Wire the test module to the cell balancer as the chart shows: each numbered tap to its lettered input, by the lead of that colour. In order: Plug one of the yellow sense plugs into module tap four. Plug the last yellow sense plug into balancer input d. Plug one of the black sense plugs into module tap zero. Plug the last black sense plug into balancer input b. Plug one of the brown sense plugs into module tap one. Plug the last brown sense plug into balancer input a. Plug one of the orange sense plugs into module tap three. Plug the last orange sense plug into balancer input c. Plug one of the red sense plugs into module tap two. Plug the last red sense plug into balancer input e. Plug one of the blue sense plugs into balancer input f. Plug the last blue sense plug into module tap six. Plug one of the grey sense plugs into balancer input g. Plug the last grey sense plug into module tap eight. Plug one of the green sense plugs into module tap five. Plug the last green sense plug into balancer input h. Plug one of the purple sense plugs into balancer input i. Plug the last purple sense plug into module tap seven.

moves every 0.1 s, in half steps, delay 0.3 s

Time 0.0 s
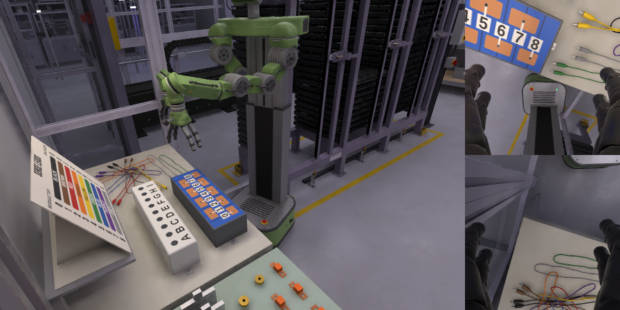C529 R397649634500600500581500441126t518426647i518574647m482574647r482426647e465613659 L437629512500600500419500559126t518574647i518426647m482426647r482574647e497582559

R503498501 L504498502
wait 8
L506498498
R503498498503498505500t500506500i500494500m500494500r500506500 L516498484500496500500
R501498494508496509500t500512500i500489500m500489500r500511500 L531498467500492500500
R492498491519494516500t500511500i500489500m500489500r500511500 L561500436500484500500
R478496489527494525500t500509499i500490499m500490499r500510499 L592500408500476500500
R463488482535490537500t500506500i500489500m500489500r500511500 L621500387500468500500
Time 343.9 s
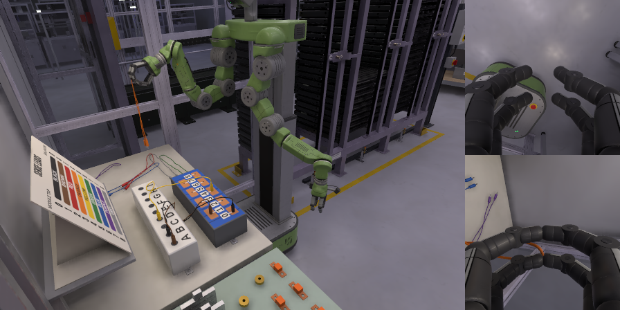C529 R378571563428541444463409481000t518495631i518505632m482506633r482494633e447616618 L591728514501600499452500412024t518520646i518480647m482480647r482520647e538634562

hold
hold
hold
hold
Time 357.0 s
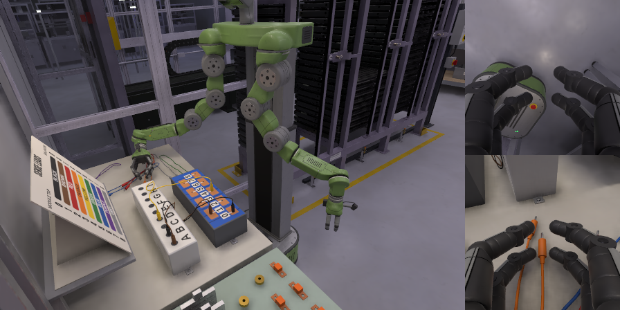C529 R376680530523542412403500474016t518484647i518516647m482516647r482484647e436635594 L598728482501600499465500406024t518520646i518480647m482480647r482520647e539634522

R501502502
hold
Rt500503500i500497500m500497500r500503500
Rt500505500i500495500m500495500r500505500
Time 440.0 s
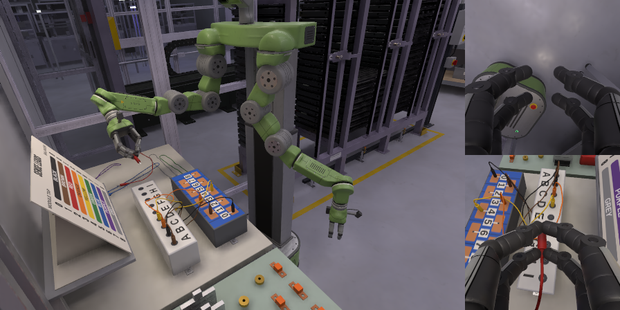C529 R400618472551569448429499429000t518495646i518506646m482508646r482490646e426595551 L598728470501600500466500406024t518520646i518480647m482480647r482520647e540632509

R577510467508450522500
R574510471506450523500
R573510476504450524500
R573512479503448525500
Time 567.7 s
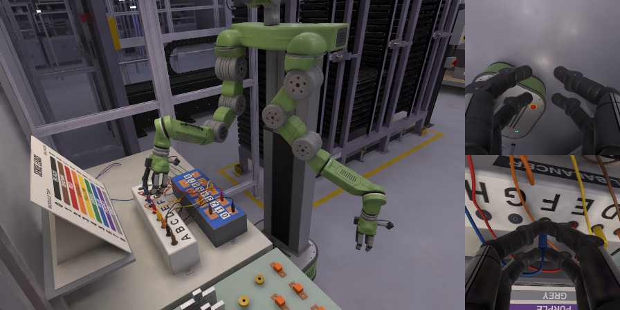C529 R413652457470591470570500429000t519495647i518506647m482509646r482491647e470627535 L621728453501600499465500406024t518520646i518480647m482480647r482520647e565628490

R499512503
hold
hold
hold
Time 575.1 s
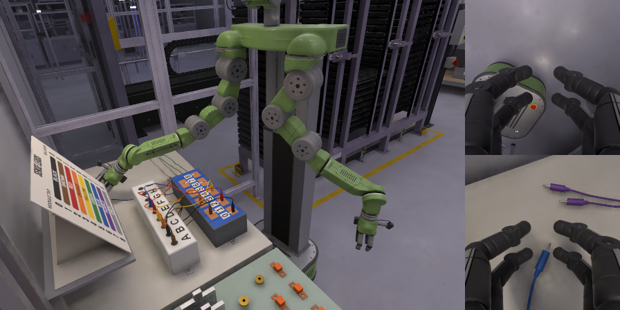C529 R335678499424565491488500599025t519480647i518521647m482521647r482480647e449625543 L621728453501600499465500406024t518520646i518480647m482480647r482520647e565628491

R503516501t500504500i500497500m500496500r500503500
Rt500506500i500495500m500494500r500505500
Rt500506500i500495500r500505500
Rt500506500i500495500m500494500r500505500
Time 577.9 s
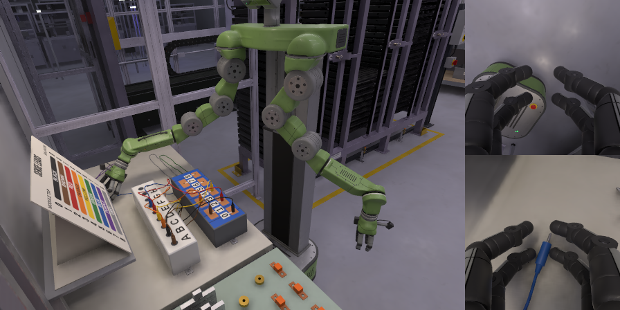C529 R340684495453566441422501563018t519482646i518517646m482516646r482483646e441624553 L621728453501600499465500406024t518520646i518480647m482480647r482520647e565628491

R501474502499502503500t500506498i500491497m500490497r500510497
R506466505494510509500t500508497i500487495m500486495r500514495
R512466511487522514500t500498501i500503501m500502501r500498501
R519476516480534521500i500507503
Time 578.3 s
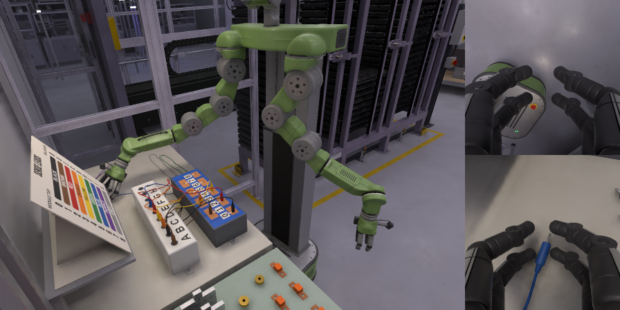C529 R340682495453566441422501563014t519485646i518515646m482516646r482485646e441624553 L621728453501600499465500406024t518520646i518480647m482480647r482520647e565628491

R521486520477540526500m500508503
R520496518480536524500
R514498513485528517500
R506498508491516511500
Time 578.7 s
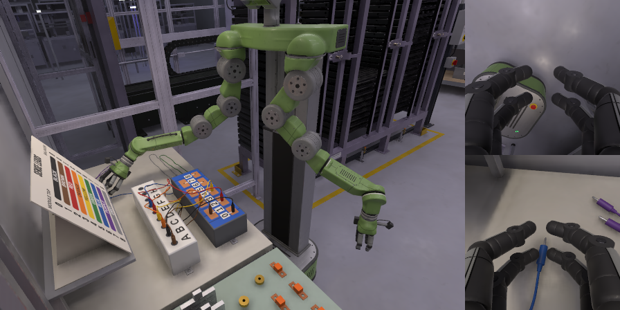C529 R342677499433552447437500578014t519484646i518515646m482514646r482486646e456632556 L621728453501600499465500406024t518520646i518480647m482480647r482520647e565628491

hold
R501500502
hold
R503500501500498500500i500501500m500501500r500499500e497486499 Le505488497
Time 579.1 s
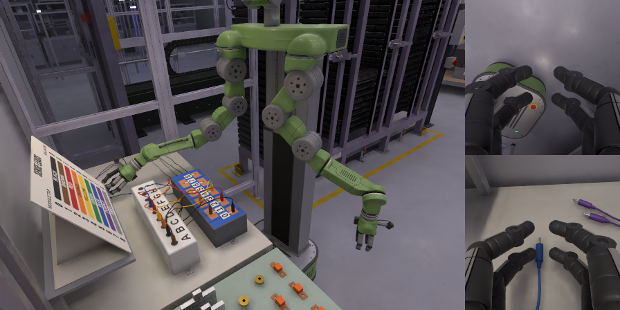C529 R343676500423542452448501585016t519484646i518516647m482516646r482485646e462635557 L621728453501600499465500406024t518520646i518480647m482480647r482520647e565628491

R504510499502492499500e494492502 Le505486497
R506518498500486500500
R508532497500484500500
R503530498501484502500
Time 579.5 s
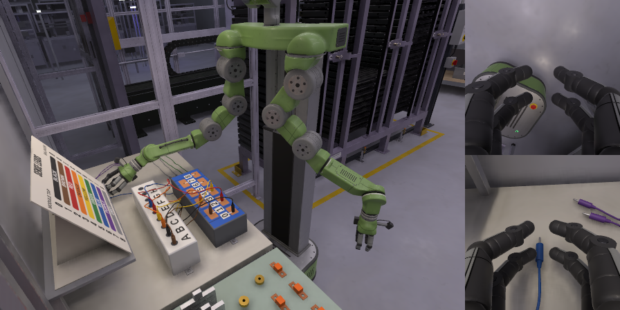C529 R344676500423542452447501585016t519484646i518516647m482516646r482484646e462634557 L621728453501600499465500406024t518520646i518480647m482480647r482520647e565628490

R502528499
R503516501500496500500
R503506501
hold
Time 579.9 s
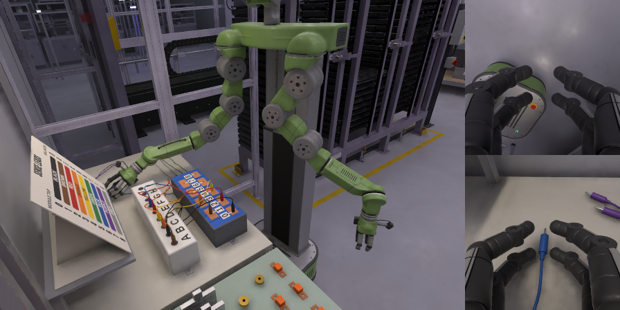C529 R344683499429543444438500578017t519484646i518516647m482516646r482484646e460636558 L621728453501600499465500406024t518520646i518480647m482480647r482520647e565627490

R503502501
Rt500503500i500497500m500498500r500502500
Rt500505500i500495500m500496500r500504500
Ri500495500
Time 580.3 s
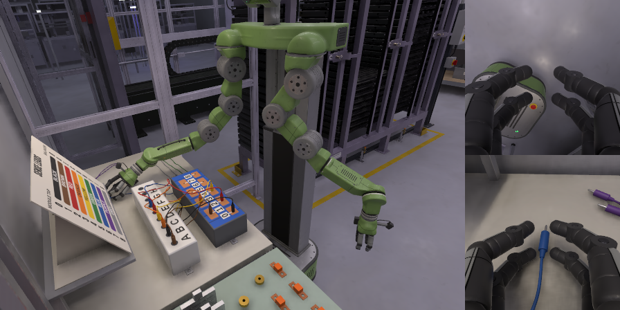C529 R345684499429542444438500578017t519484646i518516647m482517646r482484646e459636558 L621728453501600499465500406024t518520646i518480647m482480647r482520647e565627490

Rt500505500i500495500m500495500r500504500
R501502502t500505500i500495500m500495500r500504500
Rt500505500i500495500m500495500r500504500
Rt500505500i500495500m500494500r500504500
Ri500495500m500494500r500505500
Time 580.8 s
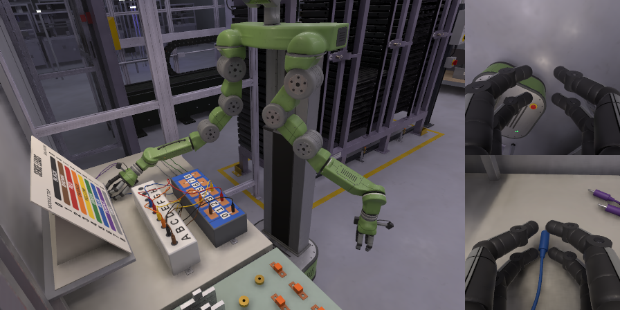C529 R345684499429542444438500578006t519489647i518511647m482514647r482487646e460636558 L621728453501600499465500406024t518520646i518480647m482480647r482520647e565627490

Rt500501500i500498499m500497499r500502500
Rt500503498i500494497m500494497r500505498
Rr500505497
hold
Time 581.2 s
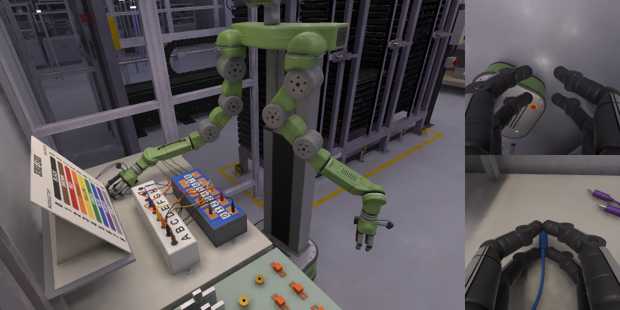C529 R345684499429542444438500578000t519494647i518507648m482511648r482490647e460636558 L621728453501600499465500406024t518520646i518480647m482480647r482520647e565627490

hold
hold
hold
hold
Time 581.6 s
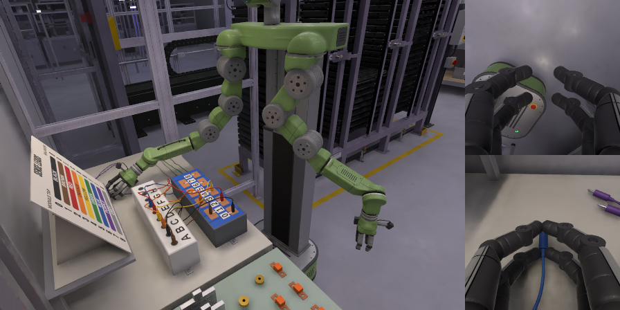C529 R345684499429542444438500578000t519494646i518507647m482510647r482491646e459636558 L621728453501600499465500406024t518520646i518480647m482480647r482520647e565627490

hold
Rt500502499i500496498m500495498r500504499
Rt500498499i500501499m500499499r500500499
Rt500494500i500506500m500503500r500497500
Rt500493500i500507500m500504500r500496500
Rm500504500r500496500
Rm500504500r500496500
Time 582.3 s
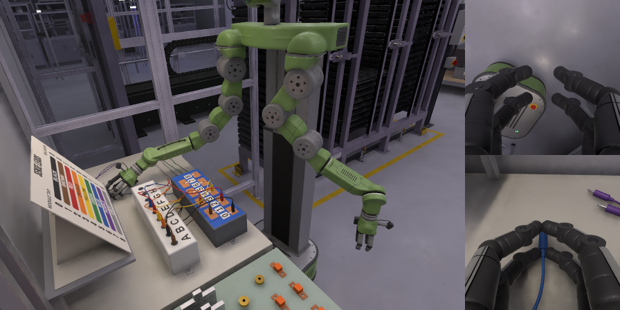C529 R345684499429542444438500578000t519492646i518507646m482510647r482490646e459636558 L621728453501600499465500406024t518520646i518480647m482480647r482520647e565627490

R504502502r500496501
R505502504m500503501
Rt500504500i500496500m500497501r500503501
hold
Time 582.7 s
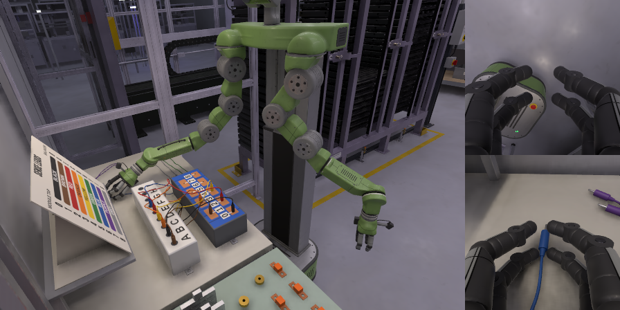C529 R345684499429542444438500578011t519486646i518513646m482513646r482487646e459636558 L621728453501600499465500406024t518520646i518480647m482480647r482520647e565627490

Rt500504500i500495500m500495500r500505500
Rt500504500i500495500m500494499r500506499
Rt500504500i500495500m500494499r500506499
Rt500504500i500495500m500494500r500506500
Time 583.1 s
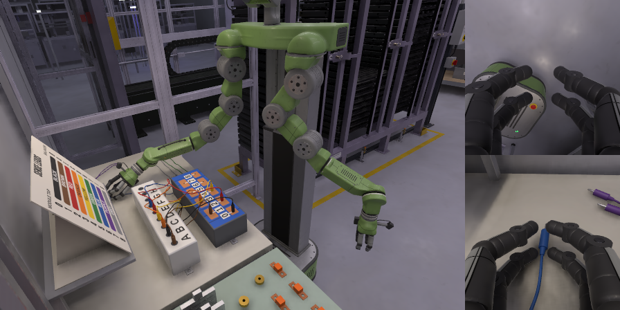C529 R345684499429542444438500578005t519490646i518510646m482512647r482487647e460637558 L621728453501600499465500406024t518520646i518480647m482480647r482520647e565627490

Rt500501499i500497498m500496498r500504498
Rt500506497i500491495m500490495r500511495
Rt500510495i500486493m500484492r500516492
Rt500510496i500486494r500517493
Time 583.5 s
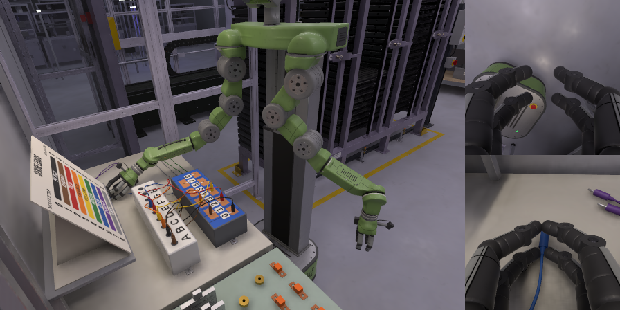C529 R345684499429542444438500578000t519493647i518507647m482509647r482490647e460637558 L621728453501600499465500406024t518520646i518480647m482480647r482520647e565627490

hold
hold
Rr500516493
hold
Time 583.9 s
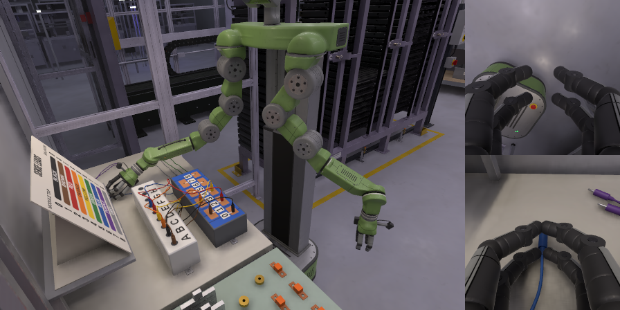C529 R345684499429542444438500578000t519494646i518505646m482508646r482491647e460637558 L621728453501600499465500406024t518520646i518480647m482480647r482520647e565627490

R501496502502496499500
R501486502502492496500
R501474502507484493500
R502462503513472486500
R503456505519460482500
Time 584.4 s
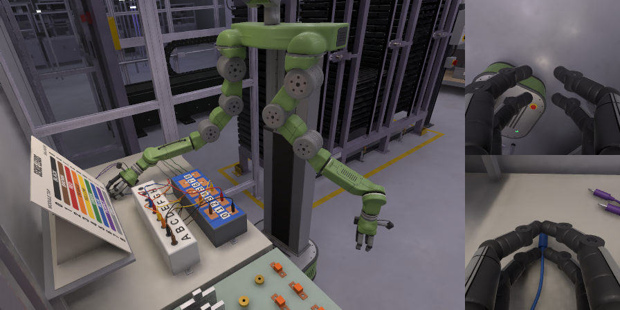C529 R345684499430543443437500578000t519494646i518505646m482508647r482491647e460637558 L621728453501600499465500406024t518520646i518480647m482480647r482520647e565627490

R505452504524452481500
R512452506526448482500
R518450509530446484500
R528452510531444486500
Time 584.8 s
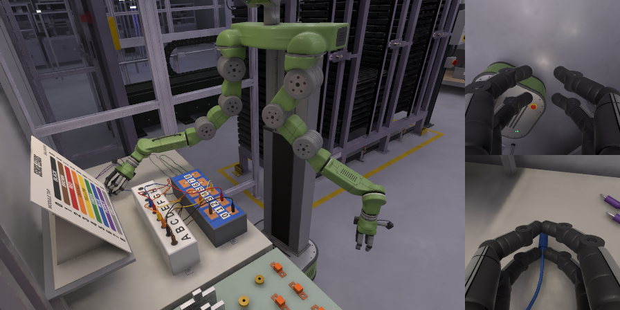C529 R346677499449555434421500562000t519494646i518505646m482508647r482491647e451630559 L621728453501600499465500406024t518520646i518480647m482480647r482520647e565627490

R536452509534442489500
R543454507536442492500
R550454502535442495500
R556456500535442498500
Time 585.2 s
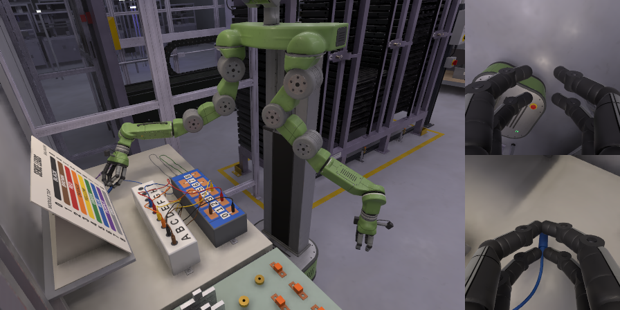C529 R351669500477571434405499532000t519494646i518505646m482508647r482491647e441621558 L621728453501600499465500406024t518520646i518480647m482480647r482520647e565627490

R562458498534442501500
R565460499532442504500
R568462499532442507500
R571464497530442511500
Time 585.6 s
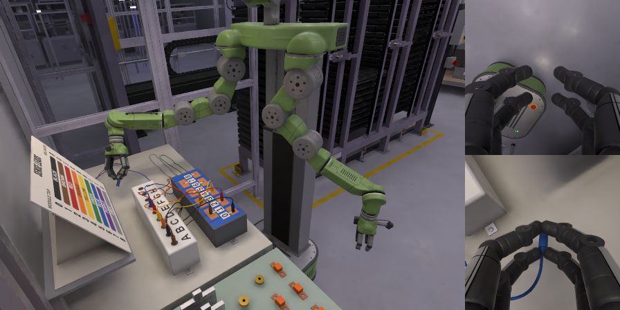C529 R361661502503586449400499492000t519494646i518505646m482508647r482491647e434609553 L621728453501600499465500406024t518520646i518480647m482480647r482520647e565627490

R571464497528442512500
R572466499526442516500
R573468500524442517500
R575470499521444520500e565498489
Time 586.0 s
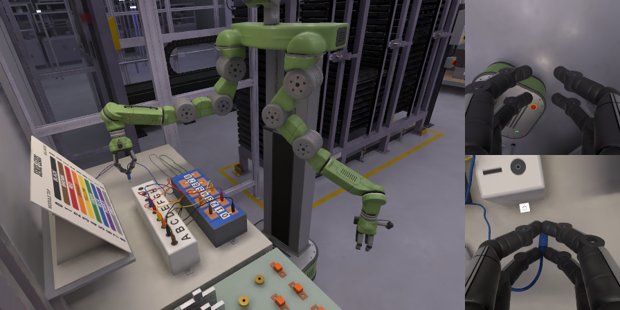C529 R375654502513595473412499453000t519494646i518505646m482508647r482491647e438604547 L621728453501600499465500406024t518520646i518480647m482480647r482520647e565627490

R575470499519444521500e572490499 Le497506502
R575470499515442521500e574498505
R574474502513442523500e572512513
R574476502510444522500e571526519 Le498500501
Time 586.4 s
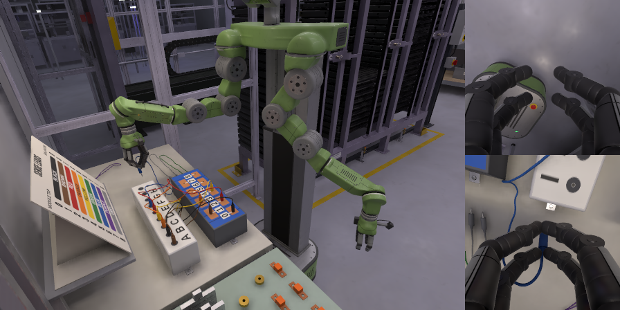C529 R389647502506600493437499422000t519494646i518505646m482508647r482491647e450604544 L621728453501600500465500406024t518520646i518480647m482480647r482520647e565626490

R574478502509444523500
R576480501506444523500
R576482501503444522500
R578486500499442523500
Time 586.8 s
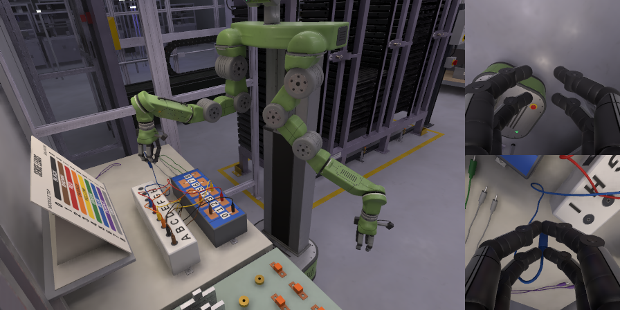C529 R404642503489599502473499404000t519494646i518505646m482508647r482491647e466607547 L621728453501600499465500406024t518520646i518480647m482480647r482520647e565628490

R582490499496442522500
R590496496496444519500
R598502493495446518500
R607514489494454512500
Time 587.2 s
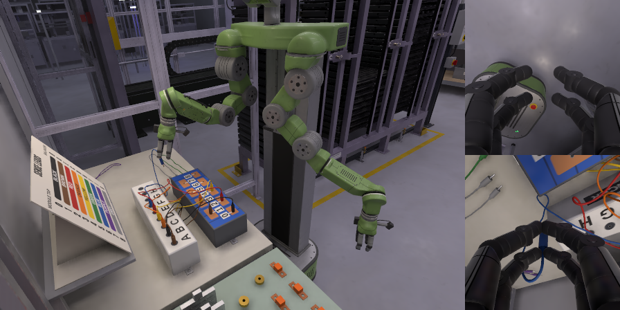C529 R421637502470595494519499402000t519494646i518505646m482508647r482491647e483619558 L621728453501600500465500406024t518520646i518480647m482480647r482520647e565628490

R618524484496462505500
R611536482498466501500
R594544484499466498500
R565542492501472497500
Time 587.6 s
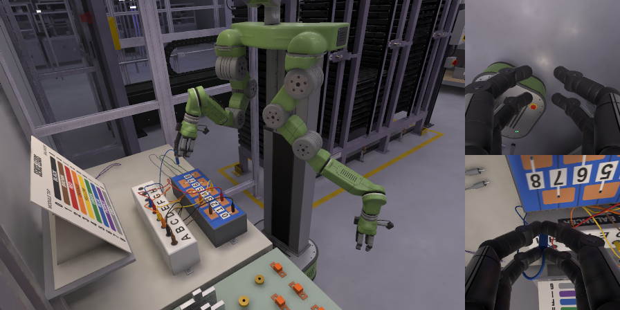C529 R438638500463591480549500413000t519494646i518505646m482508647r482491647e492626567 L621728453501600499465500406024t518520646i518480647m482480647r482520647e565628490

R536530499501480497500
R516518501499490498500
R507508503499496498500
hold
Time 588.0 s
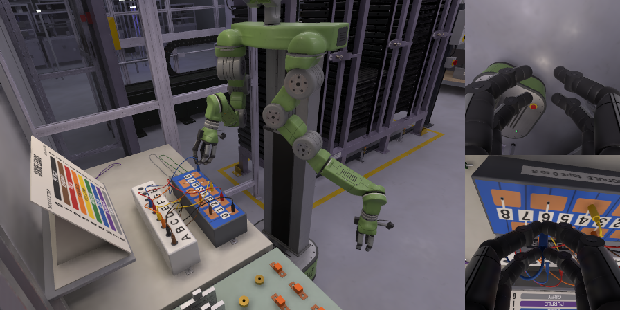C529 R458646497468590472567501426000t519494646i518505646m482508647r482491647e495629578 L621728453501600499465500406024t518520646i518480647m482480647r482520647e565628490

hold
hold
hold
R498500501
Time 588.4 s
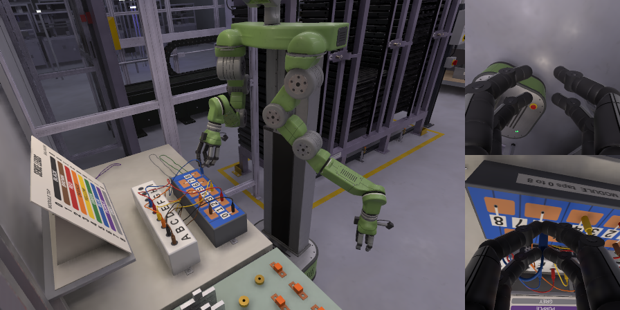C529 R460648497470591470571500429000t519494646i518505646m482508647r482491647e495630580 L621728453501600499465500406024t518520646i518480647m482480647r482520647e565628490

R497502499
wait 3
R499510503
R499520503
R501526502
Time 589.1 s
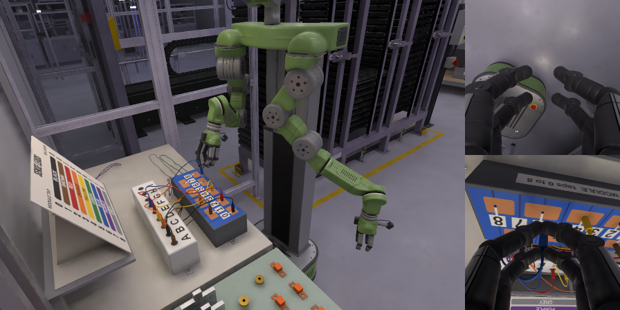C529 R459648497470591470571500429000t519494646i518505646m482508647r482491647e495630580 L621728453501600499465500406024t518520646i518480647m482480647r482520647e565628490

R501528502
R501522502
R498514501
R498512501
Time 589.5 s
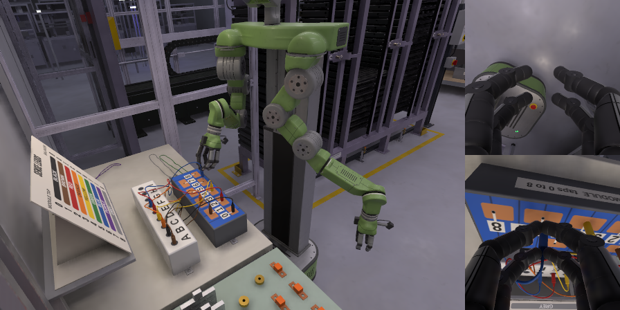C529 R460653497470591470571500429000t519494646i518505646m482508647r482491647e496632582 L621728453501600499465500406024t518520646i518480647m482480647r482520647e565628490

R500512500
R501512502
R501514502
hold
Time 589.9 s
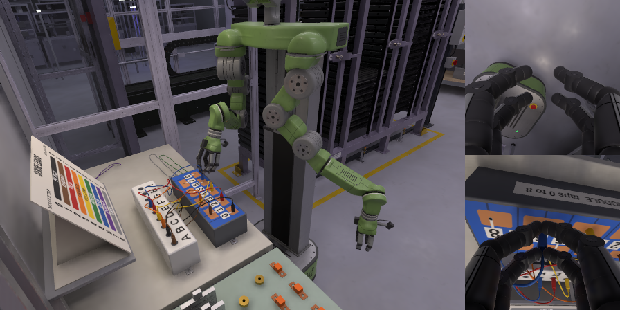C529 R460656497470591470571500429000t519494646i518505646m482508647r482491647e496632583 L621728453501600499465500406024t518520646i518480647m482480647r482520647e565628490

R498508501
hold
hold
R498510501t500511495i500484492m500482492r500518492
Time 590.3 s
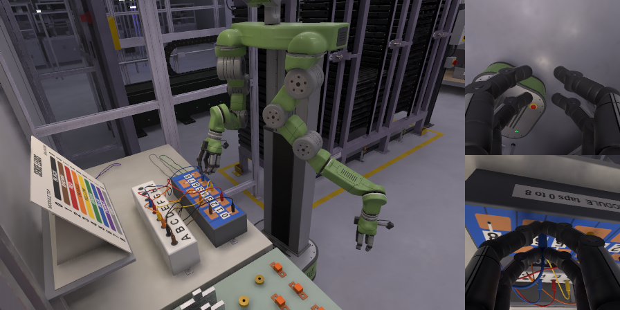C529 R460657497470590470570500429000t519494646i518505646m482508647r482492647e496633584 L621728453501600499465500406024t518520646i518480647m482480647r482520647e565628490

R498518501t500515492i500479488m500477488r500523488
R499522503i500478487m500476487r500524487
R499528503t500515492
R499532503
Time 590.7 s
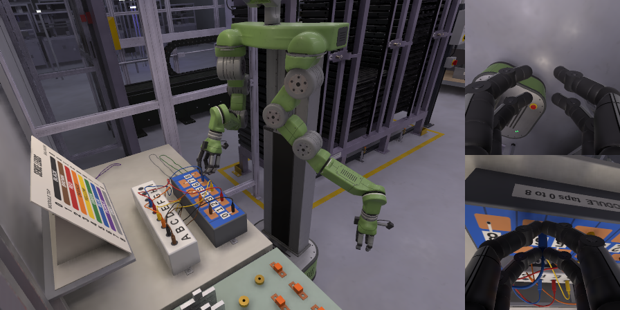C529 R460658497469590469570500429000t519495646i518505646m482508647r482492646e496633584 L621728453500600499465500406024t518520646i518480647m482480647r482520647e565628490

R498532501i500478488
R498530501
Rm500476488
R497528502
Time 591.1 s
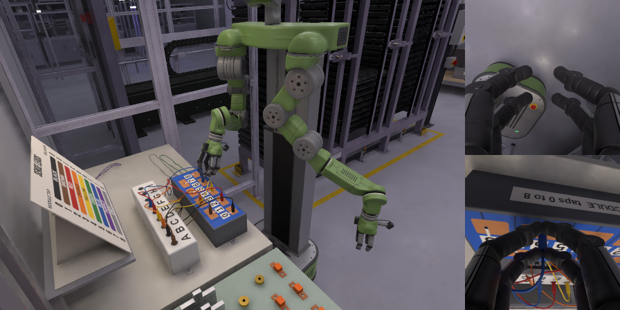C529 R460660497469590468570500429000t519495646i518505646m482508646r482491646e496634585 L622728453500600499465499406024t518520646i518480647m482480647r482520647e565628490

hold
Rr500524488
R497520502t500509495i500485492m500484492r500517492
R498514501t500498499i500500498m500497498r500504498
R498506501t500490500i500510500m500507500r500494500
R500500500t500496501i500506501m500503501r500498501
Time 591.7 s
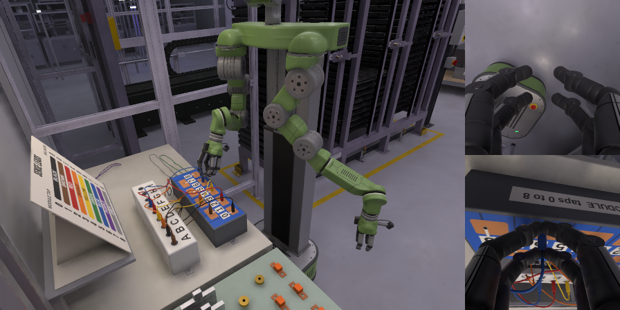C529 R460660497468589468570500429000t519495646i518505646m482508646r482491646e496634585 L622728453500600499465499406024t518520646i518480647m482480647r482520647e565628490

R498488501t500493501i500510502m500509502r500492502
R496472501i500506501r500493501
R491450497t500496500m500504500r500495500
R482432491r500499500
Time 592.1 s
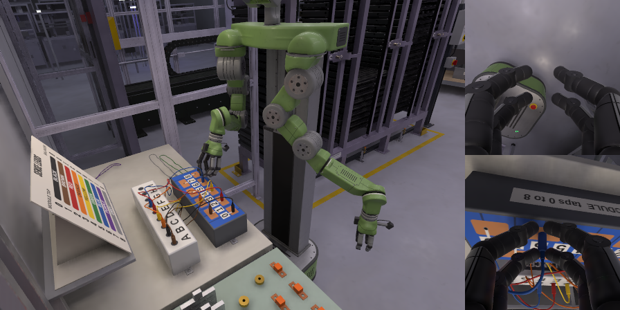C529 R460660497469590470571500429007t519488646i518511646m482511646r482488646e496634585 L621728453501600499465500406024t518520646i518480647m482480647r482520647e565628490

R466418482e486482437
R452418472
R442444462
R442474458
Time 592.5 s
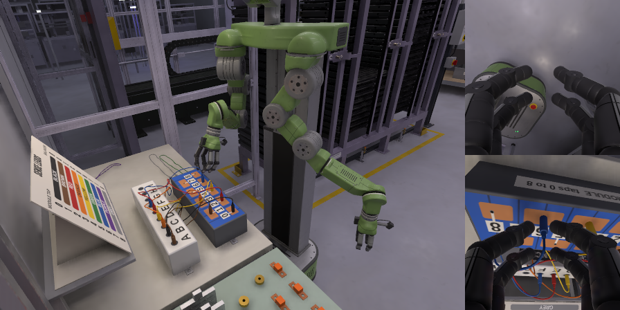C529 R457649496470591470571500429017t519484647i518516647m482516646r482483647e495630576 L621728453501600499465500406024t518520646i518480647m482480647r482520647e565627490

R455492466
R471496479
R487500492
hold
